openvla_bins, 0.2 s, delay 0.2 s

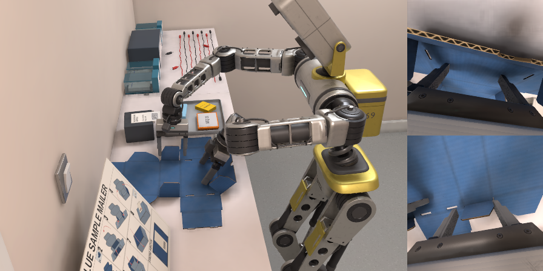R -112 59 1657, -2 91 42, -100 0 -6, 78. L 2 121 1584, -51 75 42, 6 52 -85, 109. Base. Camera 1823, -4 -85 -52

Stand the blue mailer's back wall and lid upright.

135 121 123 128 129 128 177 128 128 128 128 128 128 255 128 128 128
